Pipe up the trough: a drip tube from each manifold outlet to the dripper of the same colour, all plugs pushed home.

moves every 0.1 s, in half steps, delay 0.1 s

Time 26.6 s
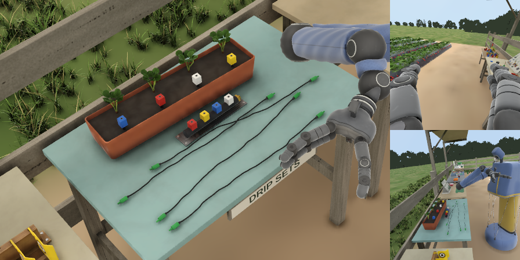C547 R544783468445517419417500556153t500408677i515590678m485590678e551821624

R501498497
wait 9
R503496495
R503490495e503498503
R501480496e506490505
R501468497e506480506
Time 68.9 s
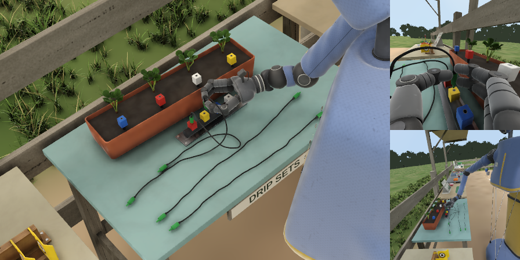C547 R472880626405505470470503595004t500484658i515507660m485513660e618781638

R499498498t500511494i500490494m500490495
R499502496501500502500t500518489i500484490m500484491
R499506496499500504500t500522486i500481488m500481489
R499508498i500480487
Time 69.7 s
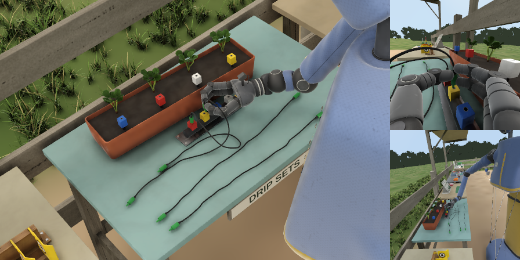C547 R471882626405502470470503595001t500486658i515506660m485512660e616786636

R499502496
R498502494t500516490
R497500497
R497500497
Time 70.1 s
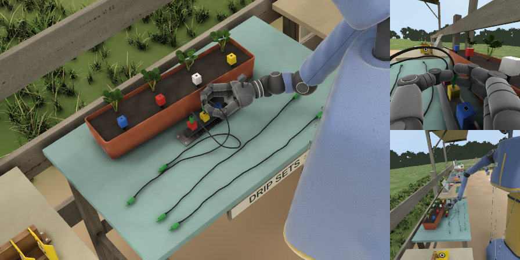C547 R471884626404501470471502596001t500486658i515507661m485512660e615788635

R497500497
R497500497
R497500497
R497500497
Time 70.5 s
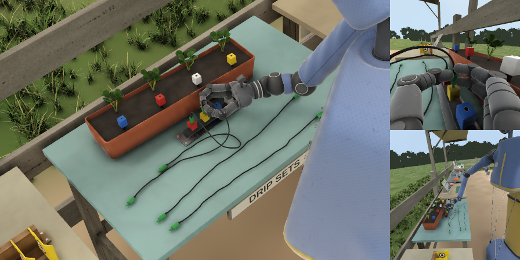C547 R470884626404501471471502596001t500486658i515507661m485512660e614789635

R498502494t500518489i500483489m500484491
Rt500520487i500481488m500482490
R499502496t500522485i500479486m500480488
R499496496
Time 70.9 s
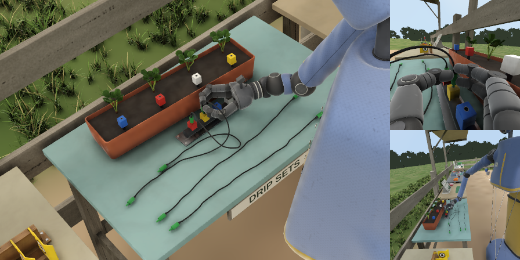C547 R470885626404501471471502596001t500486658i515506661m485512660e614789635

R501496496
hold
hold
hold
hold
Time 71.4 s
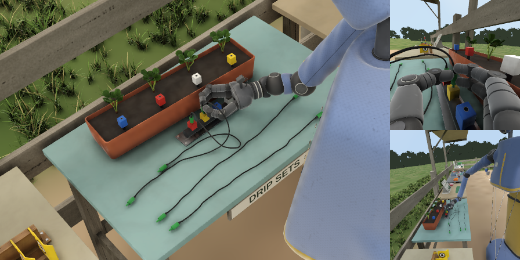C547 R470884626404501471471502596001t500486658i515506661m485512660e614789635

hold
R501500496
R503500495
R505502494
R505504494
hold
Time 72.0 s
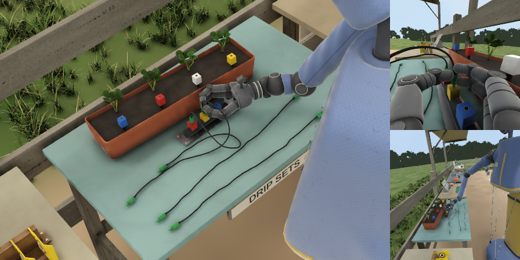C547 R470885626404501471471502596001t500486658i515506661m485512660e614789635

R503506495
R503510495
R505512494
R505514494
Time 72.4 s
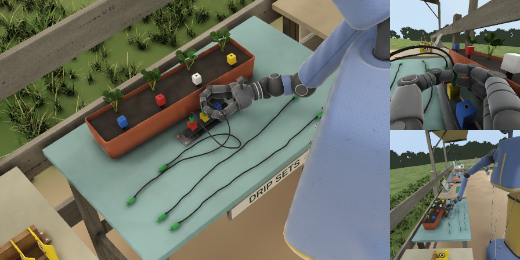C547 R470885626404501471471502596001t500486658i515506661m485512660e614790635

R504518492
R504520492
R505524494
R505524494
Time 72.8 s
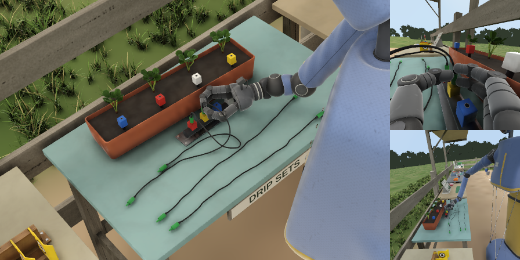C547 R470887626404503471471500596001t500486658i515506661m485512660e613790635

R505526494
R505530494
R500498500500500500500
hold
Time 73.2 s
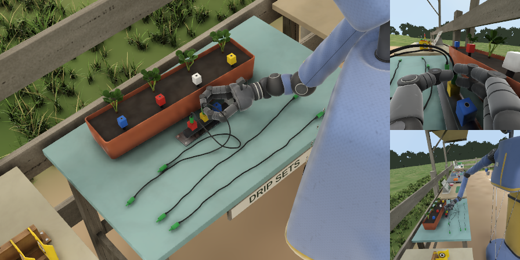C547 R470887626405505471471499596001t500486658i515506661m485512660e613789635

R497500499
hold
hold
hold
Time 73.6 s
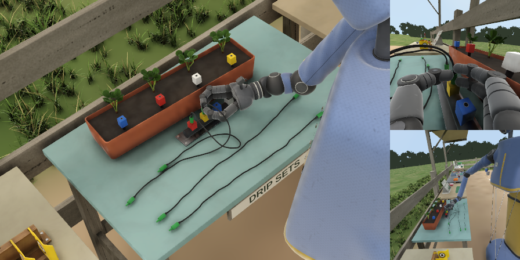C547 R470887626405505471470500596000t500486659i515506661m485511660e614788635

R499498496t500521485i500482487m500482489
Rt500511492i500494493m500492494
Rt500497498i500510498m500505498
Rt500491500i500516499m500511500
Rt500489501i500516500m500512501
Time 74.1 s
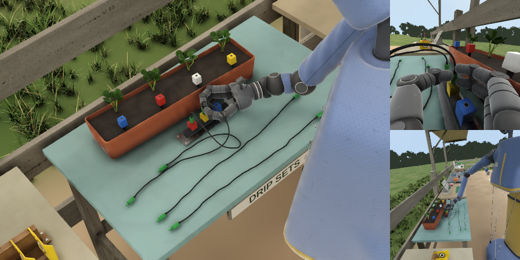C547 R470887626405505470470500596006t500484657i515511659m485513659e614788635

Ri500510501m500511502
Rt500497501i500503501m500505501
R502496499m500501500
R509496501t500501500i500499500m500499500
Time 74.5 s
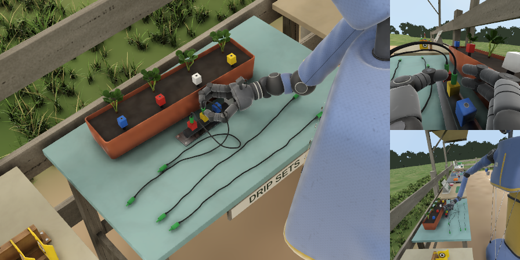C547 R470887626405505471471500596027t500475659i515523660m485525660e614788635

R520494504m500498500
R540490508499500498500
R557484515501500491500e537458511
R578478521507500477500e558410526
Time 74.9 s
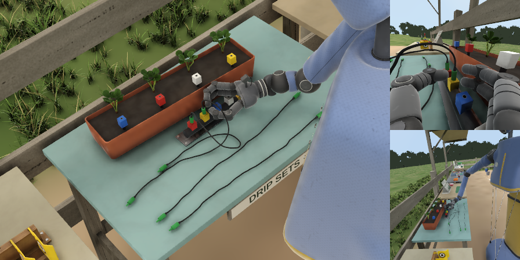C547 R476886628405506471471500596025t500476658i515523660m485523660e618787636

R591474528511500463500
R594480525515500453500e595380514
R591486522515498449500e589392503
R588492518516496445500
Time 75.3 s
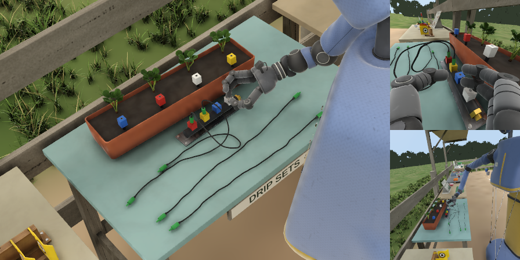C547 R494883633409533473472500596025t500476658i515522660m485523660e633765640

R581496518518494444500
R578498519520488443500
R576500520520480443500
R575498518522474443500
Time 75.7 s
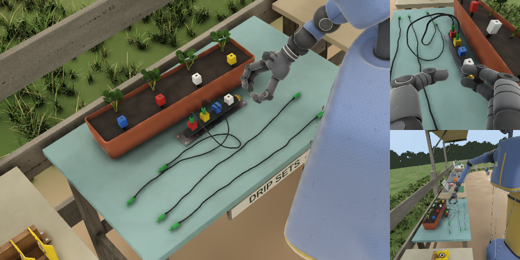C547 R512884638430567476467499594025t500476658i515522660m485523660e647747639

R579500519526468442500
R588500520531462440500
R595502522538456440500e448482523
R593514521539458444500e444494522
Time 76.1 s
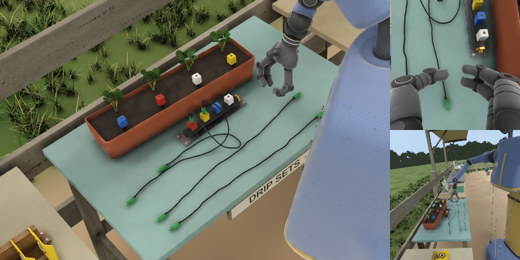C547 R531885642467592480446499584025t500476658i515522660m485523660e647740640

R592536519540458447500e438506522
R569554514532468463500e441516519
R535564506519482479500
R513554502509492489500
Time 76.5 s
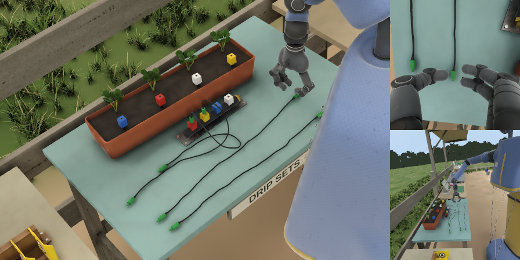C547 R548894647497600498427499568025t500476658i515522660m485523660e638740643

R504536499
R499516498
hold
R499498498
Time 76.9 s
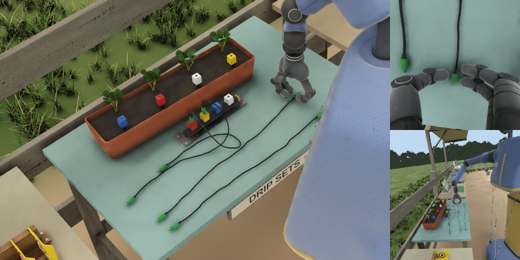C547 R549902647500600500425500566025t500476658i515522660m485523660e632744645

hold
hold
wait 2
R499500498502498499500
R499504498
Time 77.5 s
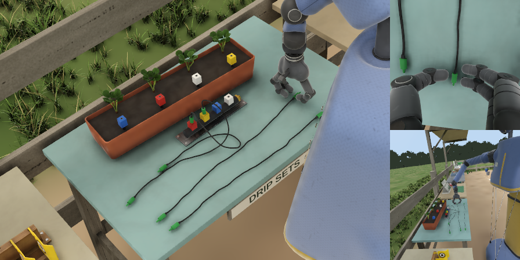C547 R549902647500600500425500566025t500476658i515522660m485523660e631744645

R499508498
R502508499
R502506499502498499500
R502506499
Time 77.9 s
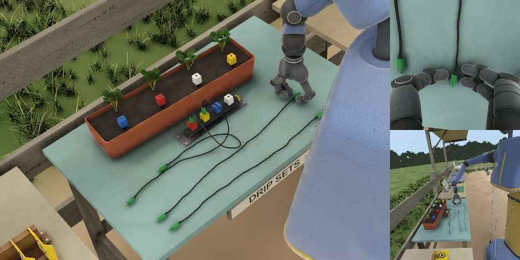C547 R548904647501600501424500566025t500476658i515522660m485523660e630745645

R503506501
R503506501
R503506501
R502506499
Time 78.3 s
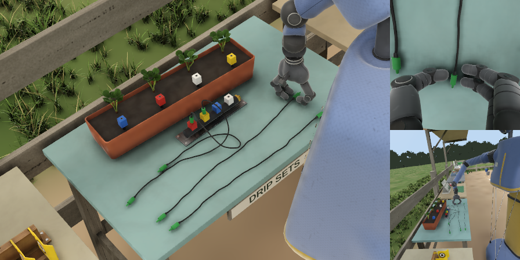C547 R549905648501600502424500565025t500476658i515522660m485523660e630746645

R501496497
hold
Ri500501500
hold
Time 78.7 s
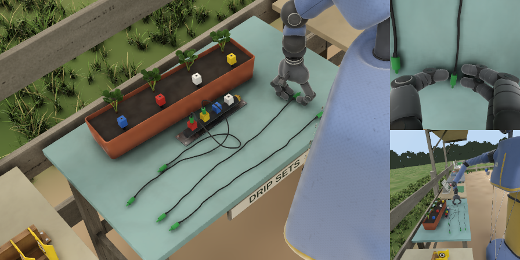C547 R549906648501600502424500565024t500476658i515522660m485522660e630746645

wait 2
R502498499t500504500i500496500m500496500
Rt500505500i500495500m500495500
R501500497m500495500
R501502497t500503500i500495500m500495500
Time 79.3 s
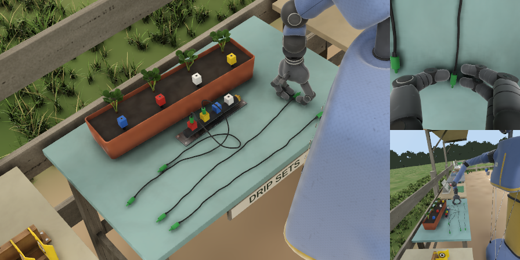C547 R549906649501600502424500565019t500479658i515520660m485520660e630746645

R501502497t500502500i500495500m500495500
R501504497t500503501m500495500
Rt500503501i500496501m500495500
Rt500503501i500496501m500495500
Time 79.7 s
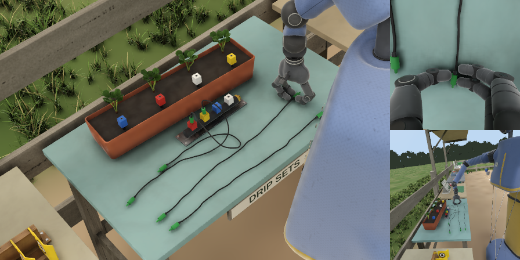C547 R549906649501600502424499565010t500482658i515515659m485514660e630746645

Rt500498501i500496501m500501500
Ri500495500
R501504497i500495500
Ri500495500
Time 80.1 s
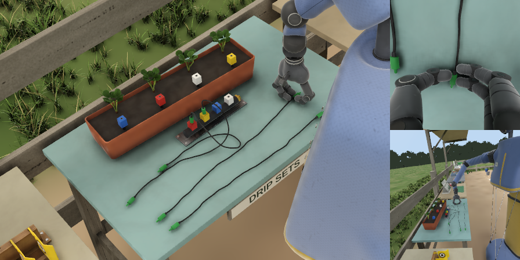C547 R549906649501600502424499565008t500482658i515511660m485513660e630746645

Ri500496501
Ri500496501
Ri500495500
hold
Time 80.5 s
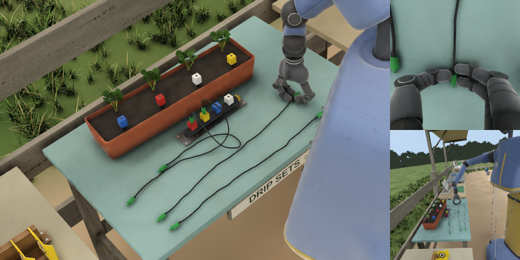C547 R549906649501600502424499565007t500481658i515508660m485514660e630746645

Rt500502500i500499500m500499500
Rt500505499i500498499m500497499
Rt500508497i500496497m500494497
R503504495i500495497
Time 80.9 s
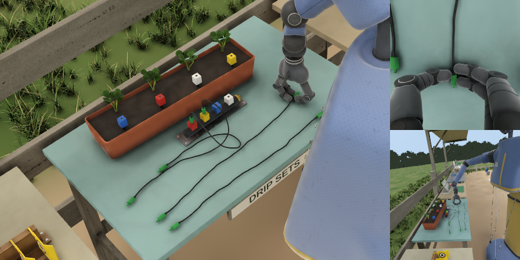C547 R549906649501600502424499565006t500482658i515507660m485514660e630746645

Rt500507497i500494497
hold
hold
hold
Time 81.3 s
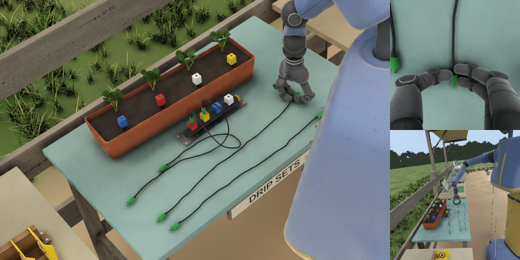C547 R549906649501600502424499565004t500484657i515507659m485514659e630746645

R503494495
R503480495
R501454497496500501500
R500430500491500505500t500504498i500496498m500495498
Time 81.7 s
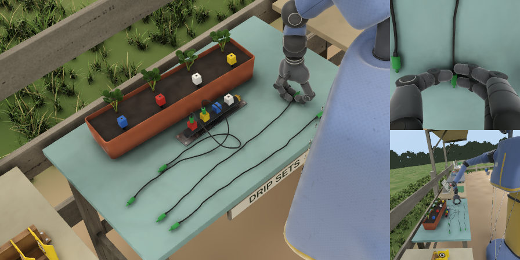C547 R549905648501600502424500565004t500484658i515507660m485514660e631746645

R502406499481500514500t500505498i500495498
R498388501470500524500
R482386497456500535500t500507497i500494497m500494497
R456396493448502542500i500493496
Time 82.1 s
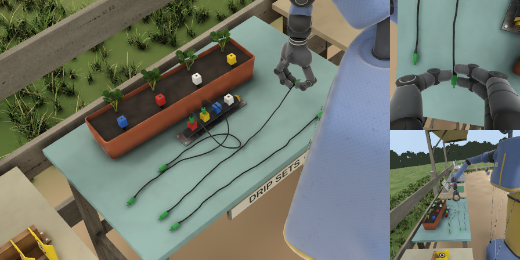C547 R549887648491599489424500565004t500484658i515507660m485513660e644739641

R422424487444506547500m500493497
R400454481444514549500e482512508
R397472478449522550500
R411478478456530547500
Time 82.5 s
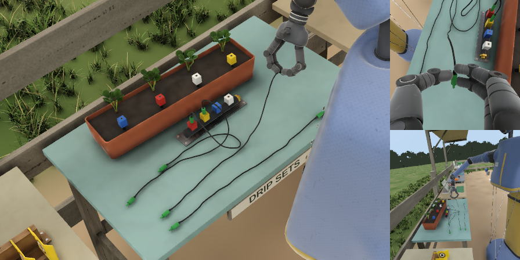C547 R534871645462581457427502568004t500484658i515507660m485513660e649737639

R428484479465534543500
R436484478471536541500
R436490478475536539500
R437498480479534538500
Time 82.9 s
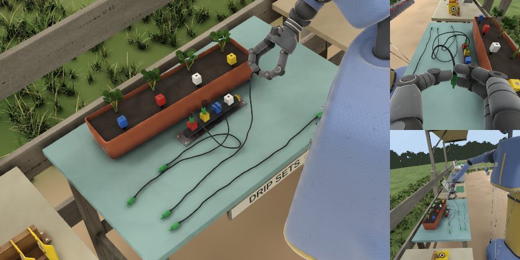C547 R516867641431553451443503582004t500484658i515507660m485513660e650742638

R433508479482534537500
R435514481484536536500
R430526478485536538500e447602498
R428540479487536538500
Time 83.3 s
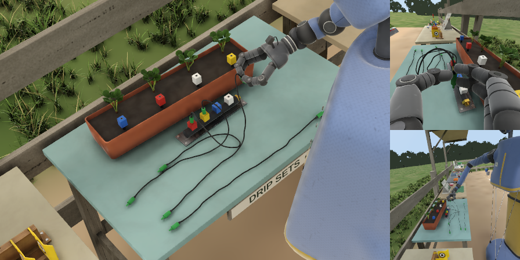C547 R502868638411528463463503593004t500484658i515507660m485513660e646754638

R426546479491532532500
R435548481495524523500
R449536485496514514500
R465526488498506507500
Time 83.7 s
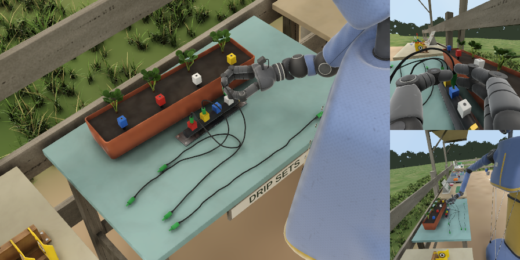C547 R489875636402508480480504598003t500484658i515507660m485513660e634776636

R481514493
hold
hold
hold
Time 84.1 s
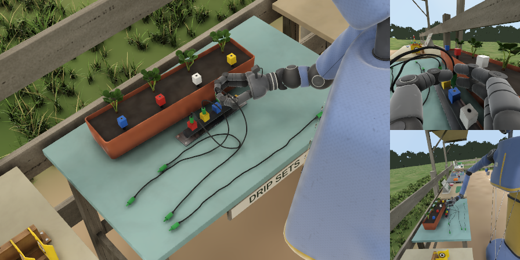C547 R482880634402504483483504598003t500484658i515507660m485513660e629783635

R499498496
hold
hold
hold
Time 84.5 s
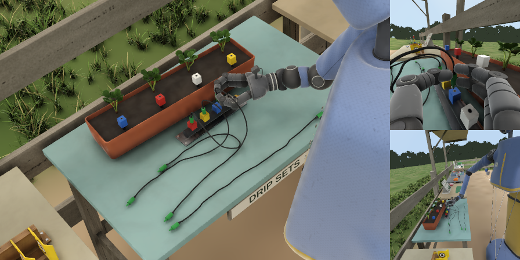C547 R482880634401504483483504599003t500484658i515507660m485513660e629783635

R501498497t500512494i500489494m500490495
R502502499503500501500t500519488i500483490m500484491
R500504500503500503500t500522486i500481488m500481489
R499504498503502503500t500521486i500481487
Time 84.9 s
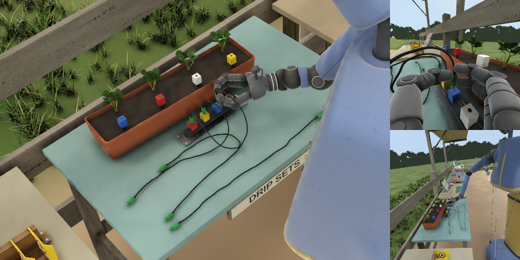C547 R482880634401504483483504599002t500485658i515507660m485512660e629783634

R499506498503502503500
R499506496504500505500t500518488i500483489m500483490
R499504496t500515491i500485491m500486492
R499502496
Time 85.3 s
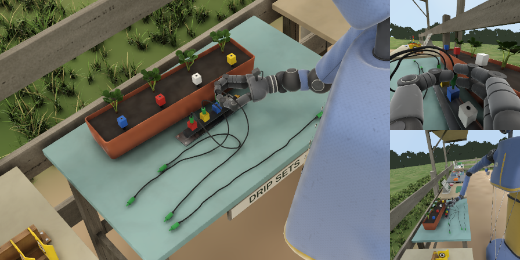C547 R482882635401501484484501599001t500486658i515506661m485512660e627787633

R497500499
R497500497
R497500497
R497502497
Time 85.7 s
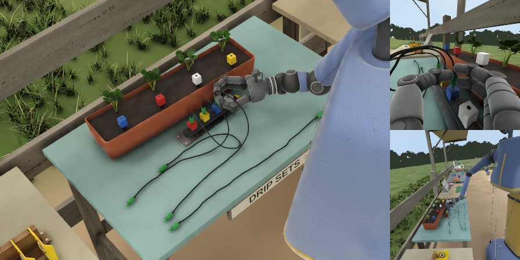C547 R482883635401501484484501599001t500486658i515506661m485512660e627788633

R497502497
R497500497e487506500
R497500497
R497500497t500516490m500485492
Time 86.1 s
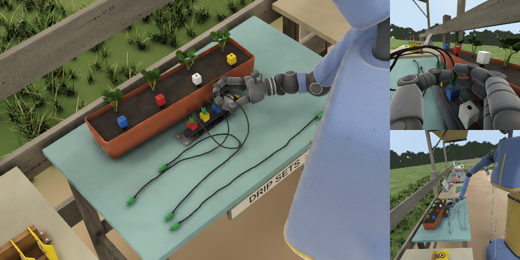C547 R481884635401501484484501599001t500486658i515506661m485512660e625789633

R499502496
R499502496t500518488i500483488m500484491
R499504496t500520487i500481487m500482490
R501496497t500522485i500480486m500481489
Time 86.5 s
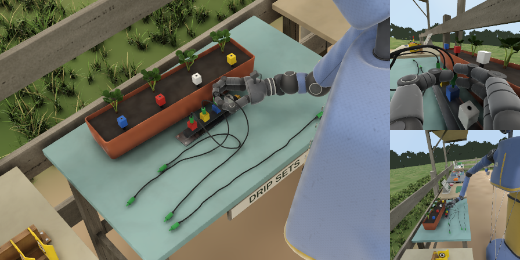C547 R480884635401501484484500599001t500486658i515506661m485512660e625789633

R501496496
Ri500480486m500480489
hold
hold
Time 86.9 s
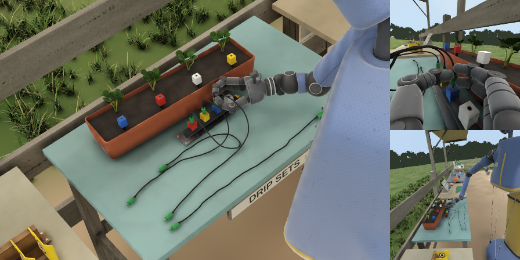C547 R480884635401501484484501599000t500486658i515506661m485512660e625788633

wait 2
R501500496
R503502495
R505502494
R505504494
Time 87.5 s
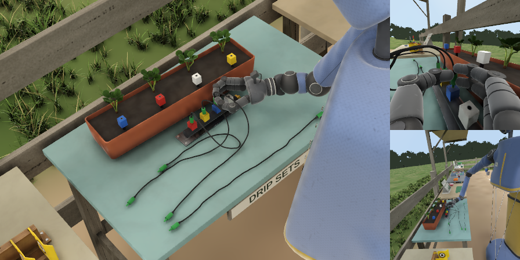C547 R481884635401501484484500599000t500486658i515505661m485512660e625789633

R505504494
R505506494
R504510492
R502512493
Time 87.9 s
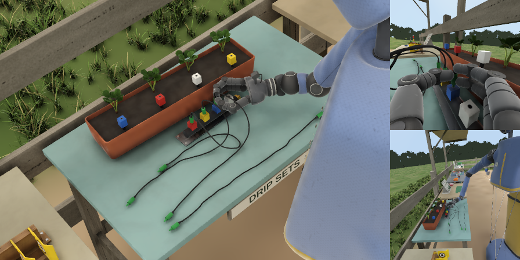C547 R481885635401501484484500599000t500486658i515505661m485512660e625789633

R502512493
R504516492
R504520492
R502522493
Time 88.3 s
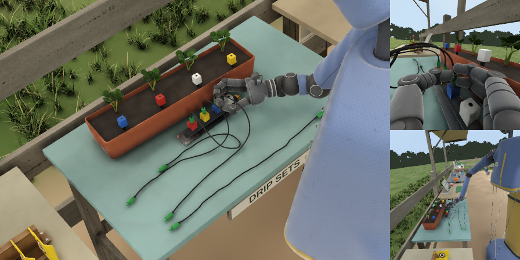C547 R481886634401500484484500599000t500486658i515505661m485512660e624790632

R502524493
R502522493
R502528493
R502532493
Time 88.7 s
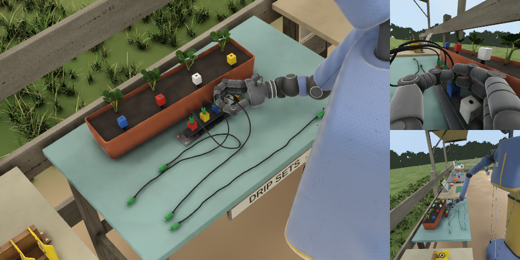C547 R481887634401500484484499599000t500486658i515505661m485512661e624791632

R499498498500500500500
hold
R497500499
hold
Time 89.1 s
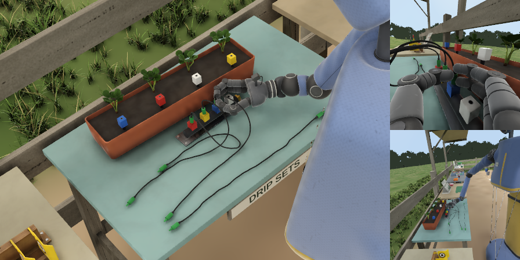C547 R481887634401501484484499599000t500486659i515505661m485512661e624791632

hold
hold
Rt500522484i500480486m500480488
R499498498t500516489i500488490m500487491
Rt500502496i500504496m500500497
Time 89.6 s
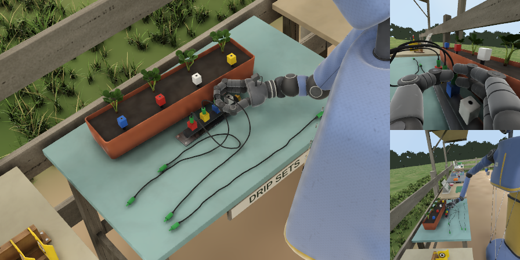C547 R481887635401500484484499599000t500486658i515505661m485512660e625791632

Rt500491500i500516499m500510499
R501498497t500489501i500516499m500511500
Rt500489502i500514501m500511501
Rt500496501i500506501m500508501
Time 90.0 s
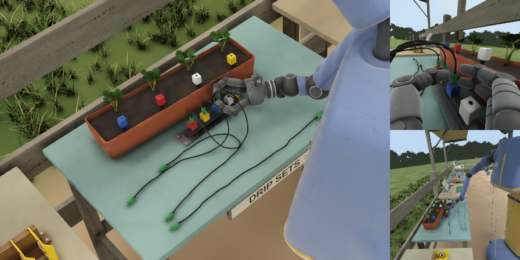C547 R481887635401500484484499599020t500477658i515520659m485520659e625791632

Ri500501500m500502500
R510494499t500501500i500499500m500499500
R521490500
R537476503501498496500t500501500m500498500
